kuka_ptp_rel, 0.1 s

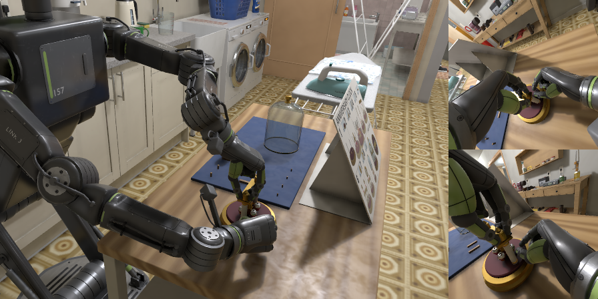R joints 57 7 -33 26 107 -60 -34, 636 -12 43, -25 81 -54, 88 41 21, 0, tips 18 38 124, 16 57 126, 6 44 75, -10 40 66, -21 39 59. L joints 83 -1 -86 63 45 -94 95, 599 -17 115, 0 0 -100, -85 -53 0, 7, tips 15 -37 124, 24 -61 125, 6 -57 125, -10 -40 59, -21 -40 54. Torso joints 440. Base. Camera 814 -677 596, -34 81 -47, 91 41 6

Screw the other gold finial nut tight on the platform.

R: GRIP(10.3)
L: GRIP(0.0)
